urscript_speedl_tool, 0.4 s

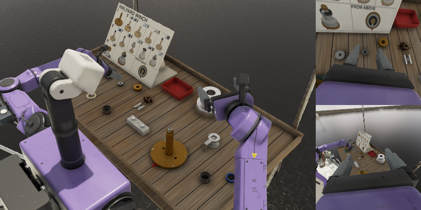R 175 593 742, -19 20 96, 97 -13 22, 94. L -192 990 1342, 62 69 37, 52 -1 -85, 50. Base. Camera 1070, 1 66 75, 100 -1 0

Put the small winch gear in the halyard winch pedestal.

speedl(in_tool([0.000, 0.000, 0.000, 0.00, 0.00, 0.00]), a=5) # right
rq_move(0) # right
speedl(in_tool([-0.012, -0.004, 0.022, 0.03, -0.01, 0.00]), a=5) # left
rq_move(119) # left
set_base([0.000, 0.000, 0.000])
